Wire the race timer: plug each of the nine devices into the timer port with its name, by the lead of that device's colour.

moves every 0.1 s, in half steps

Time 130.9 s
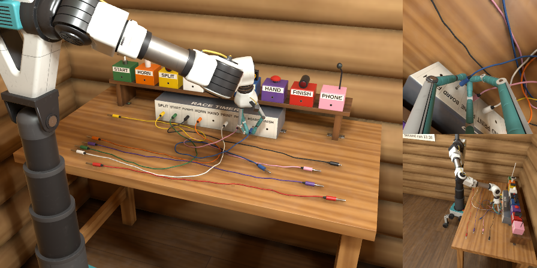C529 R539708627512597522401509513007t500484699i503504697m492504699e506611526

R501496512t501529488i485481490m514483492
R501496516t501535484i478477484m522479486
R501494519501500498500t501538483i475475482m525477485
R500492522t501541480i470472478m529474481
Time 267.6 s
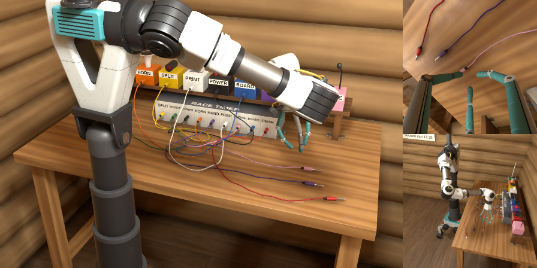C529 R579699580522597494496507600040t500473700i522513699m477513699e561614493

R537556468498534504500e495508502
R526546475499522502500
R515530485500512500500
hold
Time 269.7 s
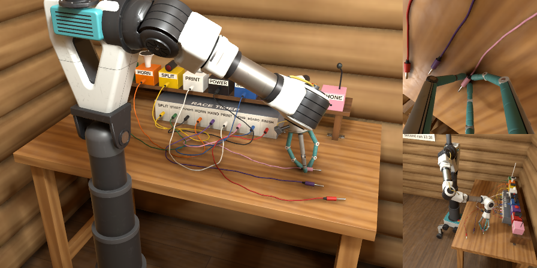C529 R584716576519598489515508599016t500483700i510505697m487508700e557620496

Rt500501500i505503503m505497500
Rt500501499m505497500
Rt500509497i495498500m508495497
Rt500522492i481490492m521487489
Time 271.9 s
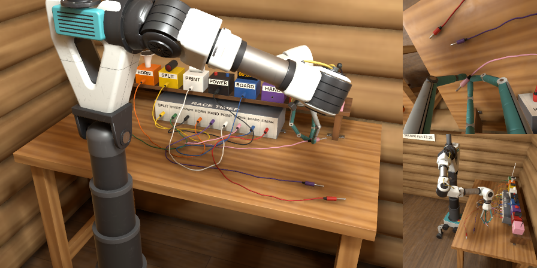C529 R586687578523597502458508591007t500484699i505503696m494505698e565605486

R524442528500456500500
R530452534500456500500i495487496m504489497
R534462543500456500500
R536470548501454498500
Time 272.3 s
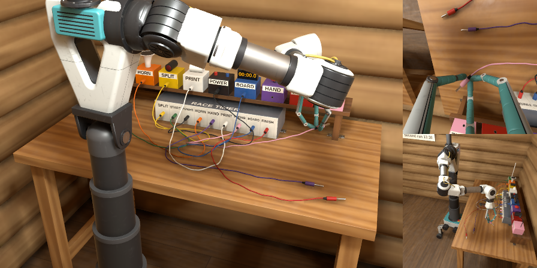C529 R592679585521597508435508576007t500485699i505504696m494505698e566601487

R537478551501454498500
R537486554501454498500m503488497
R536492553501456498500
R535496554501456498500
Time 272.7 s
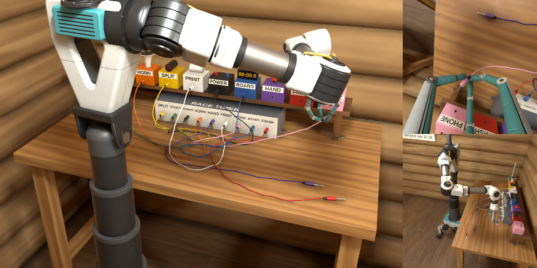C529 R599677595519597513417508555007t500484699i505503696m493505698e566602494

R534498556501454498500
R533502558501454498500
R530504559501456498500
R527506560501460498500
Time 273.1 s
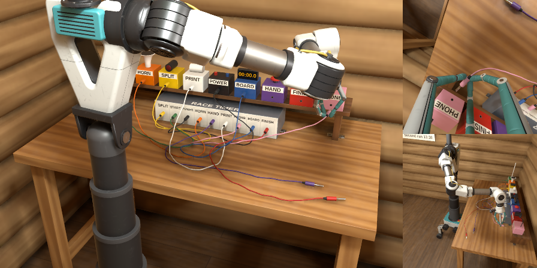C529 R605678605514597518405508531007t500484699i505503696m493505698e565602503

R522506552501470498500
R515504544501482498500
R508502527
hold
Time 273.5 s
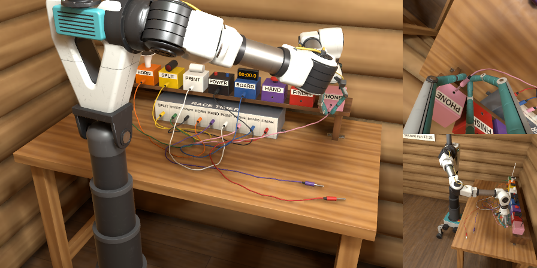C529 R608680613513597520402509520007t500484699i505503696m493505698e563603513

hold
hold
hold
hold
R498496504498498499500
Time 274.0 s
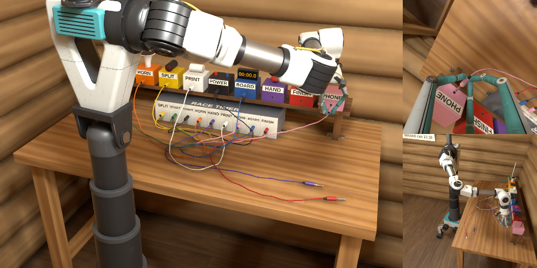C529 R608680613513597520402509520007t500484699i505503696m493505698e563603513

R502496510497496501500
R502496513
R502496513497498501500
R502496510
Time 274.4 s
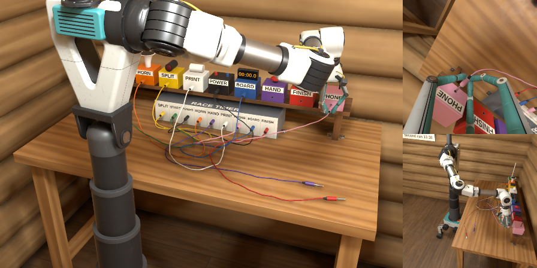C529 R609680615512597519402508518007t500484699i505503696m493505698e562603516

R501496512
R501496512
hold
hold
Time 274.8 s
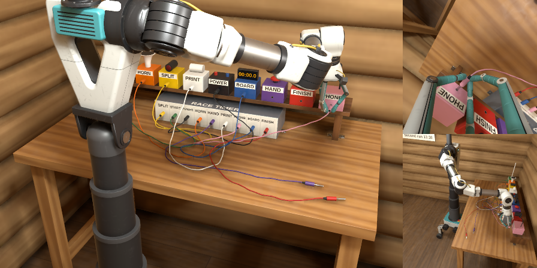C529 R610680617512598518402508518007t500484699i505503696m493505698e561603520

hold
hold
hold
R500496504t501524491i491485494m507486495
R502496510t501533486i481479487m519479488
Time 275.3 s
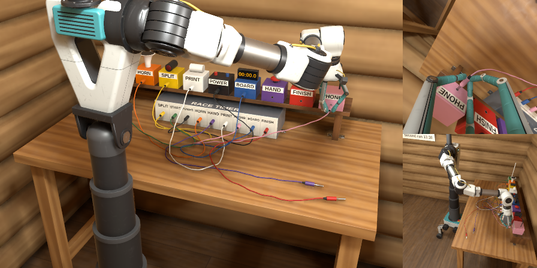C529 R610680617512598518402509518007t500485699i504503696m493505698e561603520

R501496516t501535485i478477485m521478487
R500496518
R498494521503500499500t501539482i474474481m524475484
R495496522505500498500t501543478i470472477m529473480
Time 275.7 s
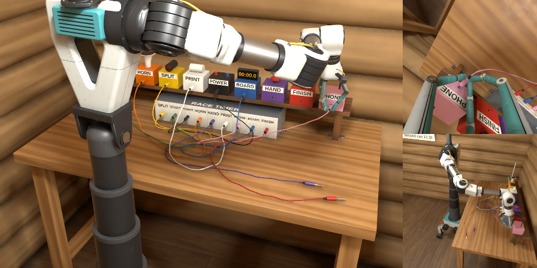C529 R611680620512598518402508519005t500485699i504503696m495504698e560603524

R496494520508500497500t501545477i466469473m533470476e500496504
R496494525511498497500t501542480m532470477
R499494529512498495500m531470478
R499494531512498495500t501542479i467469474
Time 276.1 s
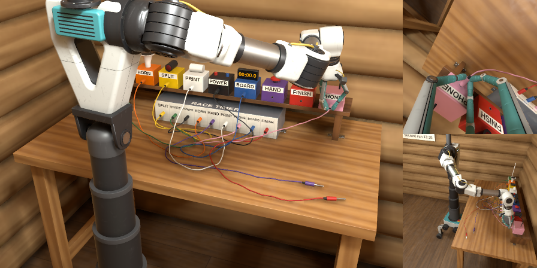C529 R611680622514596523402510519004t500485699i504503695m495504697e561603523

R498496530511498497500i462477474m542475470
R496494529
hold
hold
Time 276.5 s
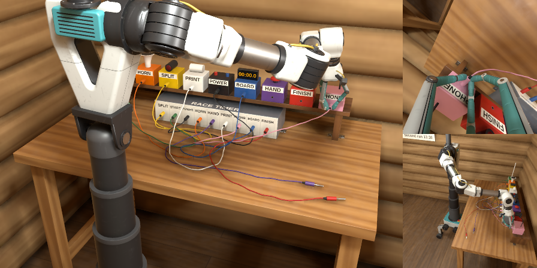C529 R612680623515596525403510520005t500486698i505504695m498506697e560603523

hold
R492494516505494498500
R493496505508492497500
R494498495516488495500
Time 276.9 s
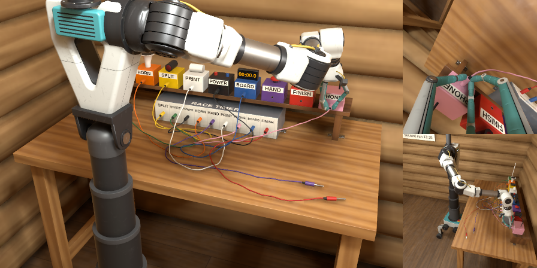C529 R612680622515595527402510518005t500486698i504504695m497505697e561603521

R494498486522486493500t500532486i469481482m531479480
R493498487519488494500t500511497i490493496m512492495
Rt500499500i502500501m501500500
Rt500499500i503500501m501501500
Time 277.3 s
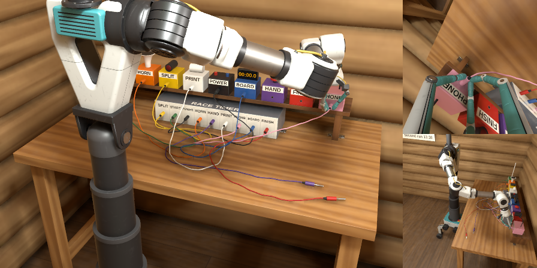C529 R612680622516592537402512514008t500483699i504505696m494506698e563605511

Rt500499499i503501500m500501499
Rt500499499i503501500m500501499
Rt500496500i507503501m494503500
R497496496t500493500i511505502m489505501
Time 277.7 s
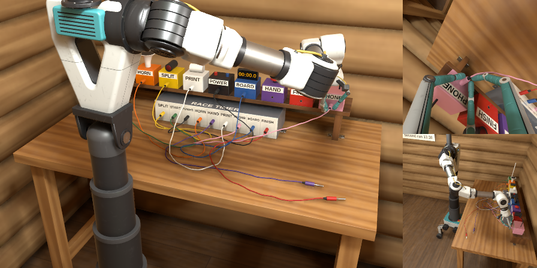C529 R612680622516592537402512513018t500479698i510507696m491509698e563605510

Rt500495501i510504503m489504502
Rt500499501m492502501
Ri505502502m496500501
Ri504502501
Ri504502501
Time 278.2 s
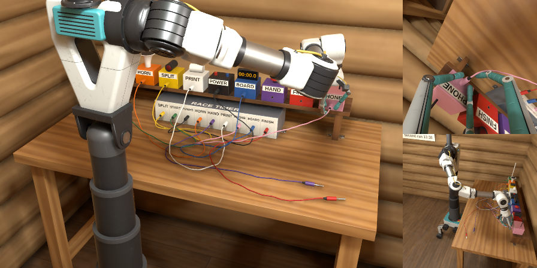C529 R612680622516592537402512513033t500477699i519512699m481511699e563605510

Ri504501501
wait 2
R493484487t500497500i506502500m496502500
R486472475501502498500
R479460458500510500500i505502500
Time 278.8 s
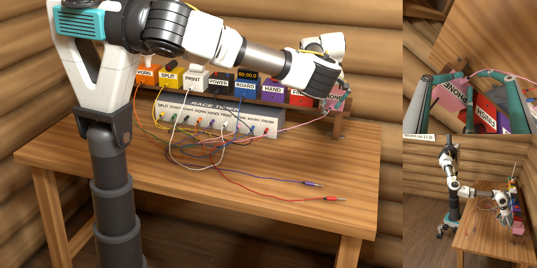C529 R611678619517591537402512514041t500474699i524514700m477513699e564604507

R473458448499522502500
R471462439498532504500
R467472438497540505500i498500500
R467484433497544505500i497499500
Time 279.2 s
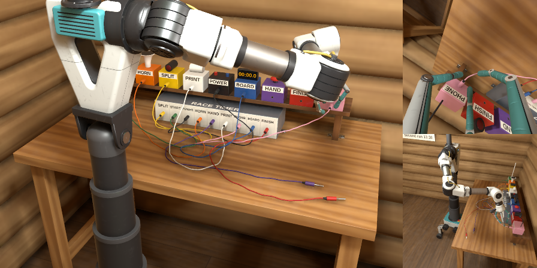C529 R606672608522592532406510534042t500474699i525514700m477513699e566601497

R466492432497544505500
R466502432497544505500
R465508434498544508500
R466514435498544508500
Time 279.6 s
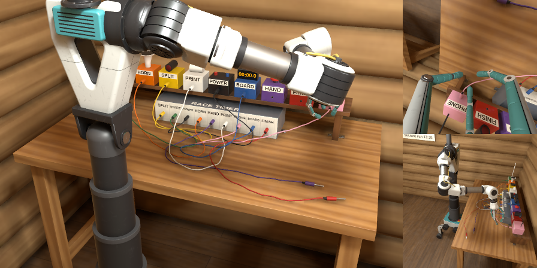C529 R601673596526593525419507558040t500474699i523513700m477513699e567600488

R468518436496544507500
R468524436497544505500
R469528439497546505500
R470532441497546505500
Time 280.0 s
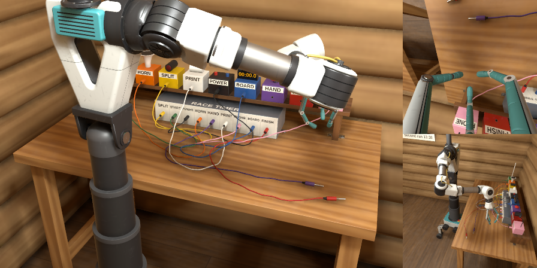C529 R596678584528595516437506578040t500474699i523513700m477513699e566600482

R472534442497544505500
R472536442497544505500
R472540442497544505500
R472540445496544507500
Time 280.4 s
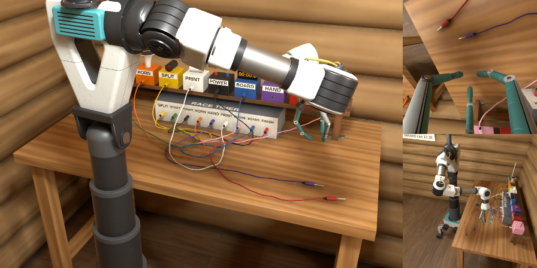C529 R591685574528596507460505592040t500474699i523513700m477513699e566601479

R472542445496544507500e498502487
R473542448497544505500
R473544448497544505500
R475546449497544505500
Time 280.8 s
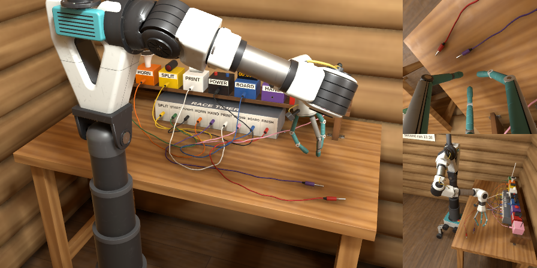C529 R587693564525597498486506599040t500474699i523513700m477513699e565602476

R476546451497544505500
R477552454497544505500
R479554458497544505500
R483552464497536505500
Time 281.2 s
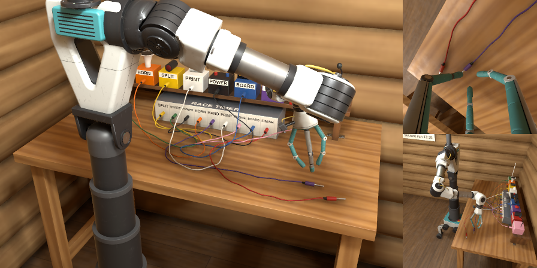C529 R583703555520597490513507599040t500474699i523513700m477513699e564605475

R486546470498526504500
R490528481499514502500
hold
hold
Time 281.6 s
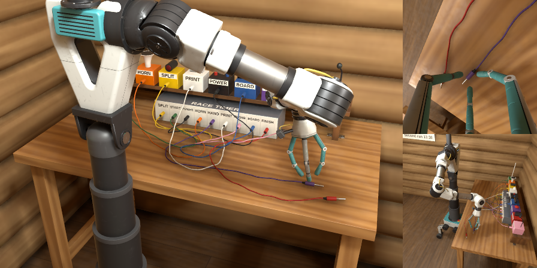C529 R582708552518598488521508597040t500474699i523513700m477513699e563607474

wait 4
R497496501
hold
hold
hold
R496508500t500505500i495497500m504498500
R496518500
R494528499t500505500i495497500m504497500
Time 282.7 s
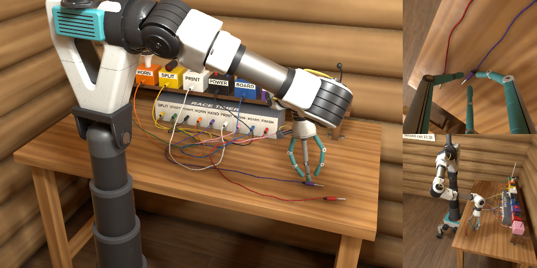C529 R582709552518598488521508597033t500478699i519511700m480512699e562608475

R496532498t500503499i496498499m504498499
R495532497t500513496i484491494m516491495
R496528498t500502499i496498499m503498499
R496522498t500508498i489494497m511494497
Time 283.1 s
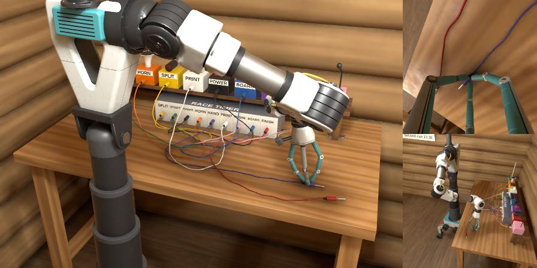C529 R581715552518598488521508597010t500487697i509505696m491506697e561611476

R496518498t500493503i509505504m492504503
R496512498t500494503i511505504m493504503
Rt500508498i494496499m508495498
Rt500522491i480488491m528484487
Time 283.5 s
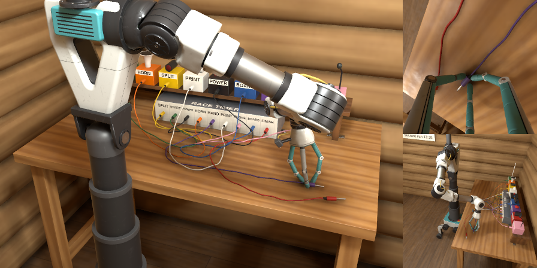C529 R581716553518598488521508597015t500482699i508505696m487508699e561612476

Rt500532486i468481483m538478479
Ri472480484m527481484
Ri472479484m526480484
hold
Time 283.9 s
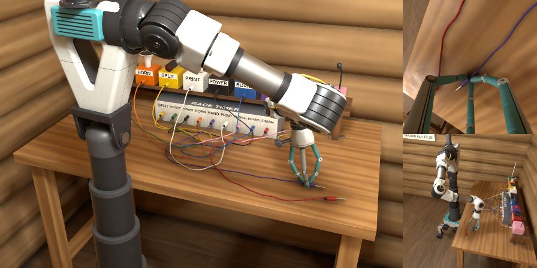C529 R581716552518598488521509597006t500486697i504505695m495505696e561612476

Ri473479484m526479484
hold
Ri474478485m526479485
hold
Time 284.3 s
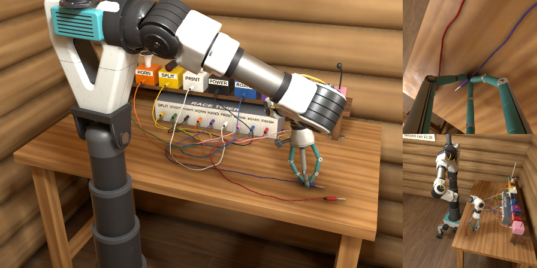C529 R581716552518598487521509597006t500485697i503504695m495505696e561612476

R498498499t500526490i479479487m521480488
R498484499t500524491i482481489m518482490
R498462499502492501500t500522492i484481491m516482491
R496434498501482498500t500519493i489484493m512485493
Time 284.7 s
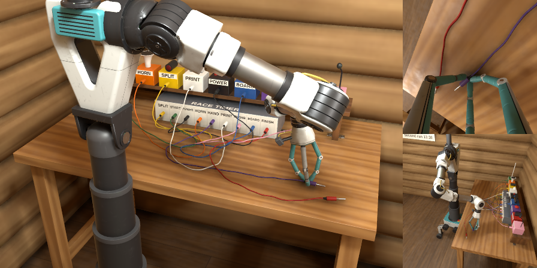C529 R581713552518598488519508598006t500484698i503504696m494504697e561610476

R494414499501472498500t500514496i495488497m505489497
R491404504501464498500i496488497m504490497
R488402514500460500500t500516495i496488497
R482406526500456500500t500518494i496489497m504491498
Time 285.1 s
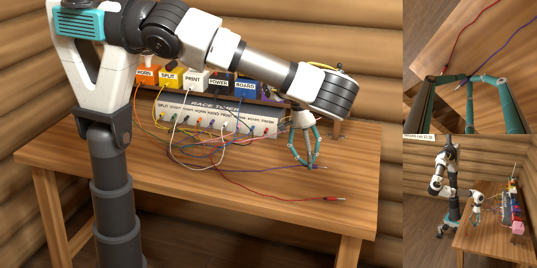C529 R580697554521598493497508600007t500483698i504503696m493504697e564601471

R473414542500456500500
R464426556500456500500i497488497m503491498
R460438567500456500500m502491497
R456450574500454500500
